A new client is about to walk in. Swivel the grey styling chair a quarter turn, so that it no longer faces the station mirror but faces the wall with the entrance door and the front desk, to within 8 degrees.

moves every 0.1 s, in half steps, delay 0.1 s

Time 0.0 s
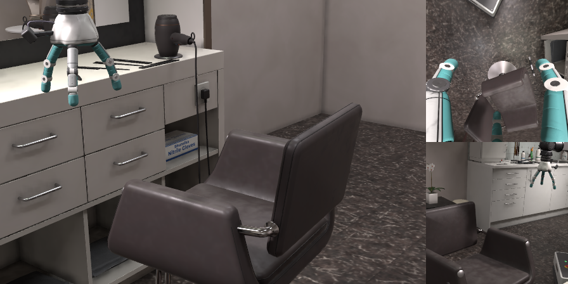C517 R433570564500600500492500600142t500418647i571541647m429541647e415508545

hold
R502500506500502498500
R508500516500504496500
R517500536498510494500
R525500558496516490500
R533498575496522486500
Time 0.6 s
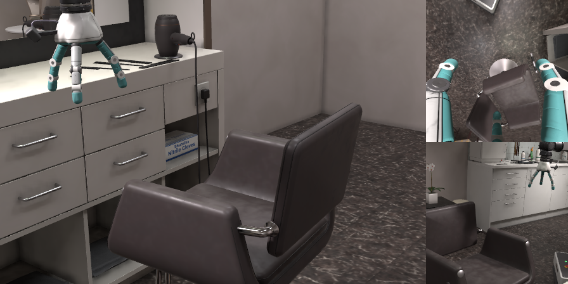C517 R435570569504600499498501600142t500418647i571541647m429541647e415508549

R539496585496526484500
R542496589496526482500
R542494589496526482500
R537492587496528482500
R537492585496528480500
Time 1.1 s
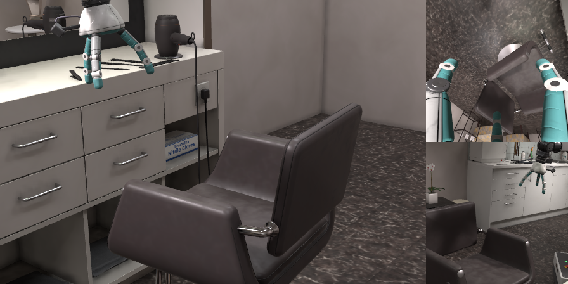C517 R446569593518598492522504597142t500418647i571541647m429541647e419508575

R535490585496526480500
R533488583496526482500
R531488575498526484500
R527488568498522484500
R519490550498516488500
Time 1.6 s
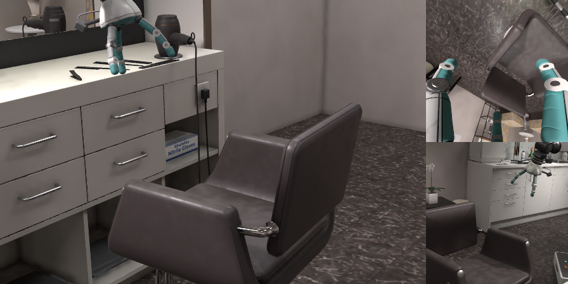C517 R456566615531593482547501588142t500418647i571541647m429541647e422508602

R513494532498512492500
R506496516
hold
hold
hold
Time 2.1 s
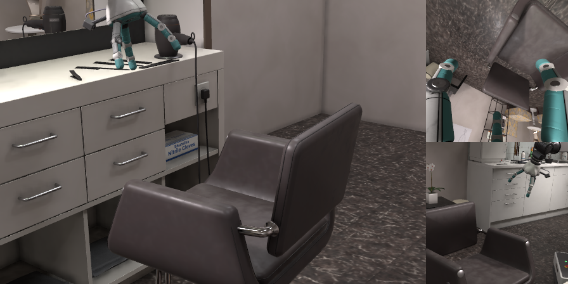C517 R458564621534591478553500585142t500418647i571541647m429541647e424508613

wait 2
R500504500
R500512500e500512500
R500520500e500520500
R500526500e500526500
R500532500e500532500
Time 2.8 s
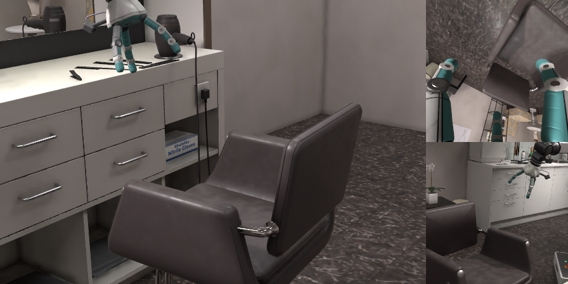C517 R458567621534591478553500585142t500418647i571541647m429541647e423511613

R500538500e500538500
R500546500e502542498
R500552500e504544496
R500556498e506544496
R500554500e502544498
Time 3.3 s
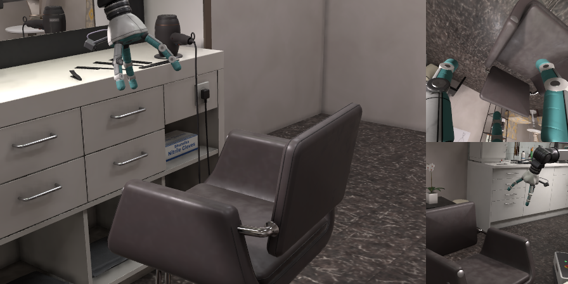C517 R458578621534592479553500585142t500418647i571541647m429541647e424521612

R500552500e502544500
R500554500e502544500
R500552500e500544498
R500552500e500544500
R500556500e502544498
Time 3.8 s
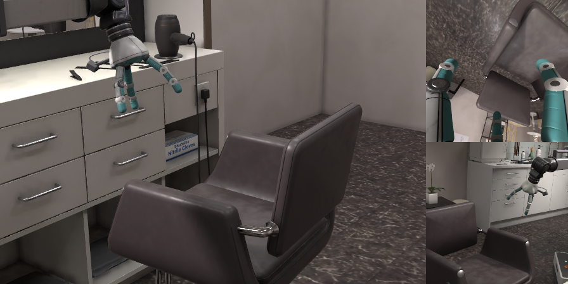C517 R458590621533592479553500585142t500418647i571541647m429541647e424534612

R500556500e502544498
R500554500e500544498
R500552500e498544500
R500552498e498544500
R500552498e500544498
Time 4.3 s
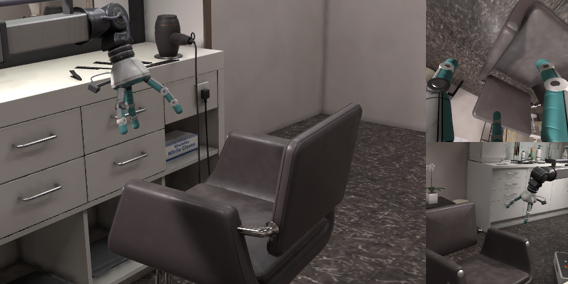C517 R458603621533592479553500585142t500418647i571541647m429541647e424546612

R500554500e500544500
R500554500e502544500
R500554500e500544500
R500554500e500544500
R500554500e500544500
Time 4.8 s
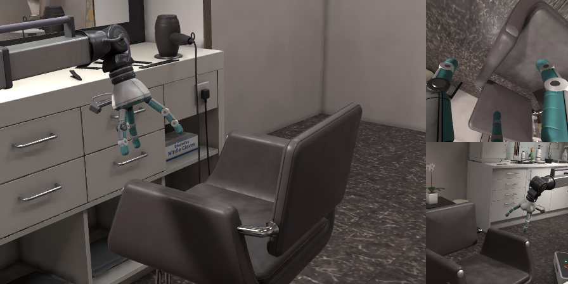C517 R458615621533592479553500585142t500418647i571541647m429541647e424559612

R500552500e500544500
R500554500e500544500
R500552500e500544500
R500554500e500544500
R498552500e500544500
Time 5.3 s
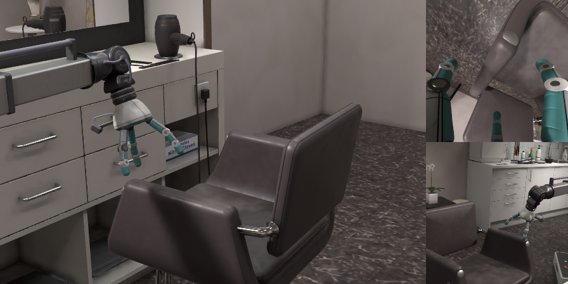C517 R458628621533592479553500585142t500418647i571541647m429541647e424571612

R500554500e500544500
R500554500e502544500
R500552500e500544500
R500552500e500544500
R500550500e500544500
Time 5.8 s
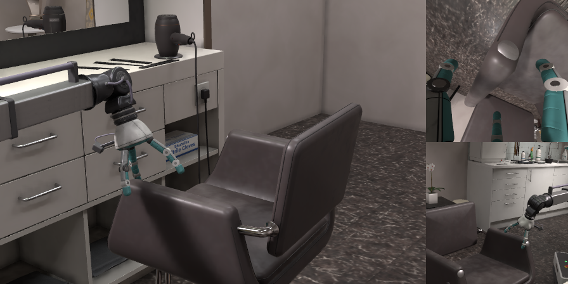C517 R458640621533592479553500585142t500418647i571541647m429541647e424584612

R500546500e498544500
R500538500e496540502
R500528500e498528502
R500516498e498516500
R500506498e500508500
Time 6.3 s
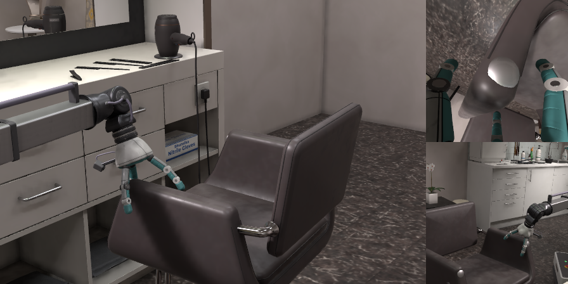C517 R458651621534591478553500585142t500418647i571541647m429541647e424595613

R500502500
hold
R500500500
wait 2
Rt500501499i496498500m504498500
Rt500516505i483490505m517490505
Rt500531508i478487506m522487506
Rt500532506i478487504m522487504
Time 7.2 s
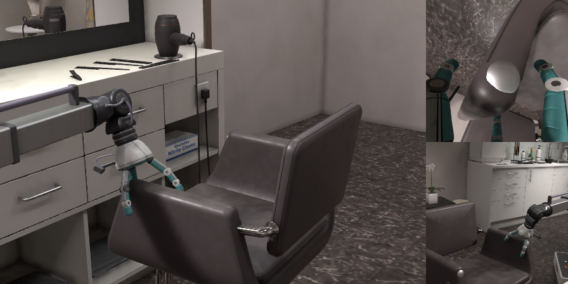C517 R458652621534591479553500585138t500421647i566538648m434538648e424596612

Ri478487502m522487502
Rt500511500i478487500m522487500
Rt500509499i478487498m522487498
Rt500509498i478488496m522488496
Rt500511496i480489495m520489495
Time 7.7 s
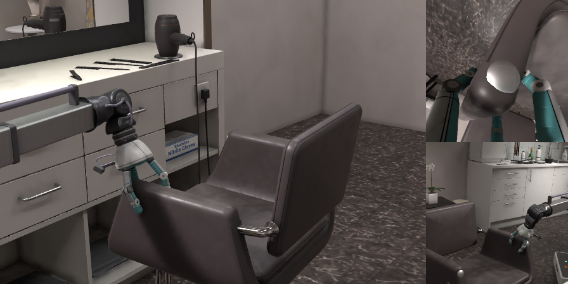C517 R458652621534591478553500585064t500454653i532518652m468518652e424596612

Rt500513496i480488493m519489494
Rt500517494i482486491m518487491
Rt500524493i483483490m517484490
Rt500531492i486480490m515481490
R500498494500498500500t500535490i488477489m513479489
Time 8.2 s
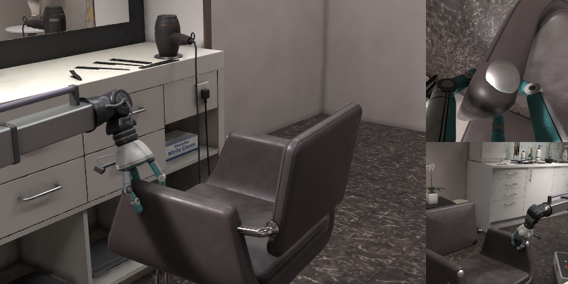C517 R459652621534591479553500585041t500455650i515513648m485513648e424596612

R504498486498494500500i489475488m512476488
R512498472498490500500
R521498458498484500500
R531498441498476500500t500522495i496491498m503492498
R543498431498470500500t500533490i493486496m506487496
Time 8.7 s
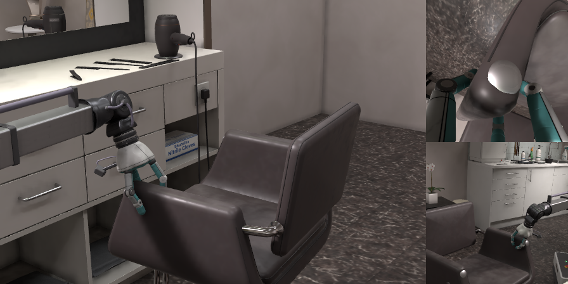C517 R460652617536592482546499589040t500455650i515513648m486512648e424596607

R555498425498466500500t500535489i491480494m508482494
R563498425498462498500t500535489i492476493m508476493
R569498429498462498500t500535488m509476492
R573500435498462498500m511475490
R577500441496462500500
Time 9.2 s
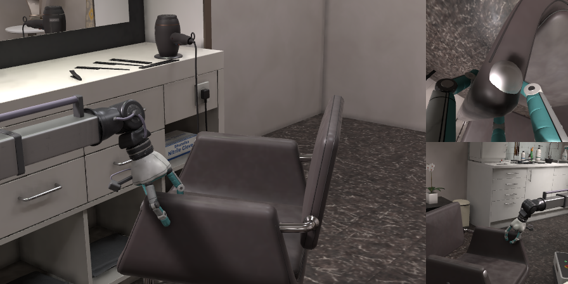C517 R474652600540592494517498598040t500457649i515515649m486514649e433596584

R579500447496462500500
R583498451496462498500
R585500457498462498500
R589500462498462498500
R591500466496462498500
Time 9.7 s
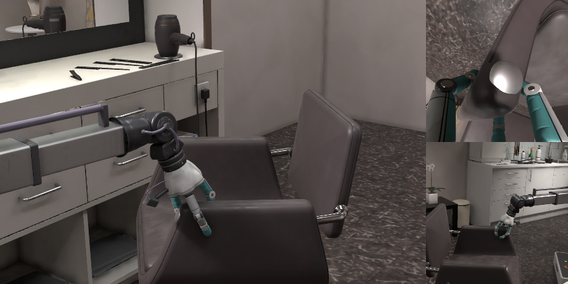C517 R494652588539591508483498598040t500457649i515515649m486514649e451596566

R596500474496462498500
R596500480498462498500
R598500486498462498500
R598500492498462496500
R598500500498462496500
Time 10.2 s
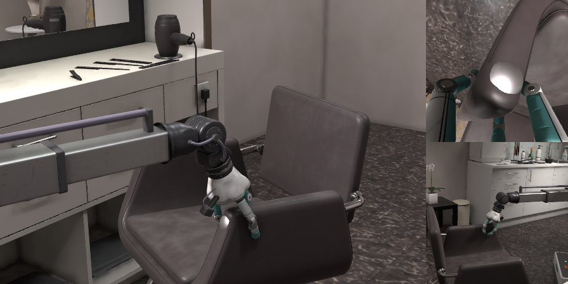C517 R517652583534592521450498587040t500457649i515515649m486514649e475596556

R596498506498462498500
R590498510498464498500
R582500515498468496500
R568500515498474496500
R554498513500478498500
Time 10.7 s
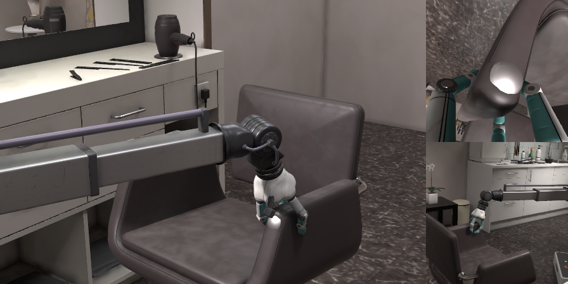C517 R540652586526591531425499566040t500457649i515515649m486514649e502596554

R538498507500486498500
R526500504498492496500
R514500500498496496500
hold
hold
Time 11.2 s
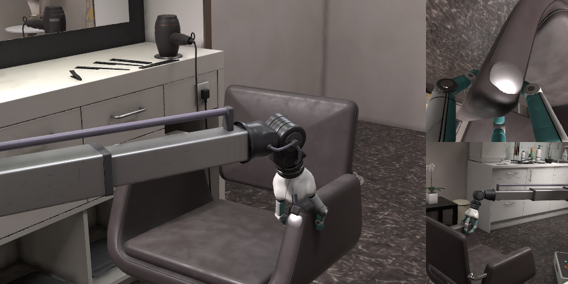C517 R548652589522591534418499557040t500457649i515515649m486514649e512596556

hold
Rt500476498i513508501m487507501
Rt500478500i522513504m480512504
Rt500469496m478513504
Rt500482498i522513502m478513503
Rt500490499i524511498m476511499
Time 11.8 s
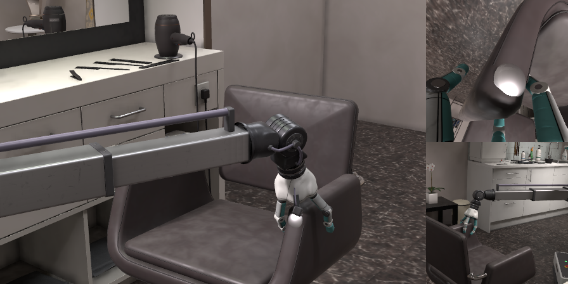C517 R549652588523591534418500557085t500432648i534526653m468525653e512596555

R498498500t500497502i524510497m476510498
Rt500497501i525509495m475509496
R498500502t500495500i519507495m479508495
Rt500492498i513505496m485506495
R502500500t500492498
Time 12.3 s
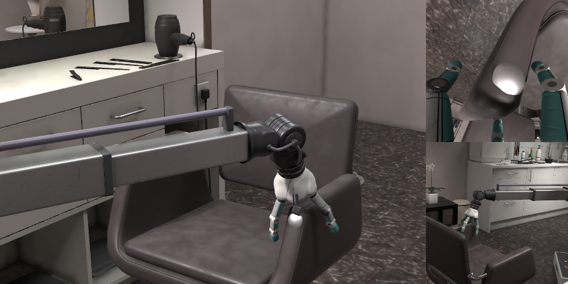C517 R548652588523591533418500557138t500423648i566539648m435539649e512596555

R502500498t500496499
Rt500499500
Rt500501500
R500494500t500501500
R500482500e500482500
R500468500e500470500
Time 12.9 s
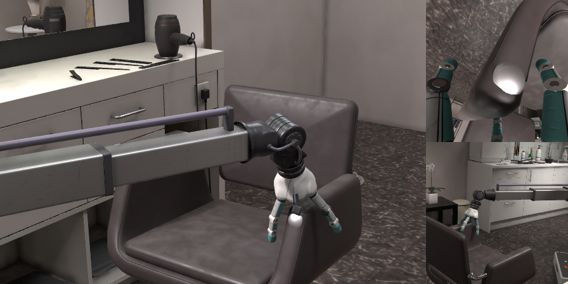C517 R548652588523591534418500557142t500418647i571541647m429541646e512595555

R500456500e500460498
R500448500e498456496
R500442500e496456492
R500444500e496456494
R500446498e500456498
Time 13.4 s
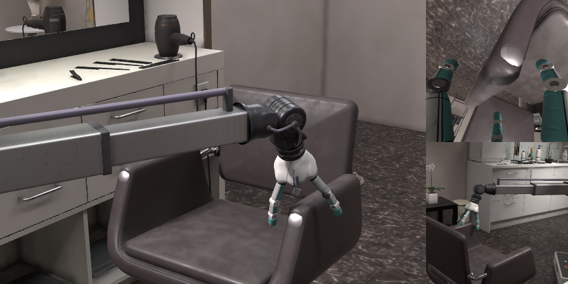C517 R548640588524591535418500557142t500418647i571541647m429541646e511585555

R500446500e500456498
R500444500e498456498
R500446500e500456500
R500448500e500456500
R500446500e500456498
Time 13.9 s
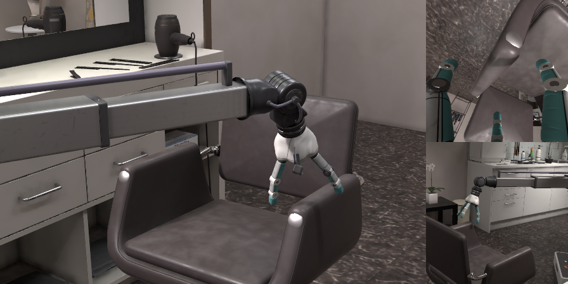C517 R548628588524591535418500557142t500418647i571541647m429541646e511572555

R500446500e498456498
R500448500e500456498
R500452500e502456502
R500460500e504458506
R500474500e502472504
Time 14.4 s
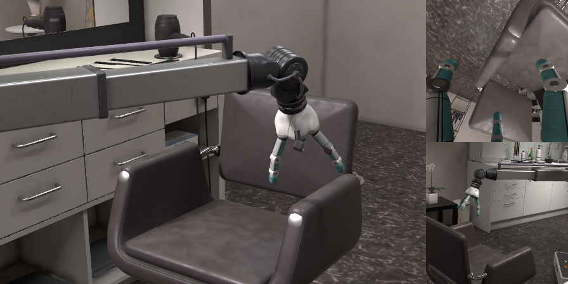C517 R548616588524591534418500557142t500418647i571541647m429541646e512560555

R500490500
hold
hold
hold
hold
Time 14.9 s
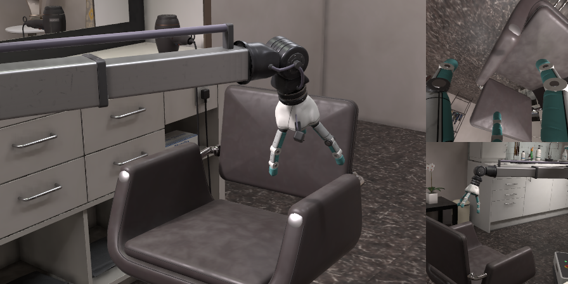C517 R548612588523591534418500557142t500418647i571541647m429541646e512556555

hold
hold
hold
hold
hold
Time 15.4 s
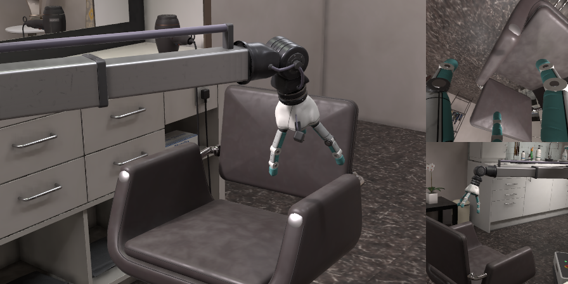C517 R548612588523591534418500557142t500418647i571541647m429541646e512556555

hold
hold
hold
hold
hold
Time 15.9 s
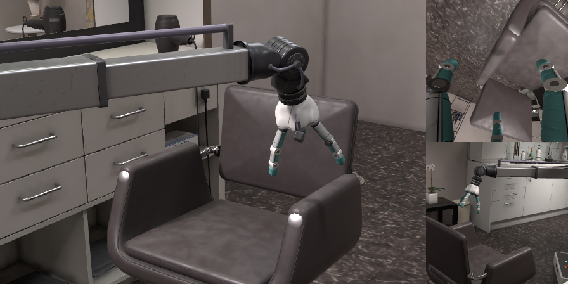C517 R548612588523591534418500557142t500418647i571541647m429541646e512556555

done
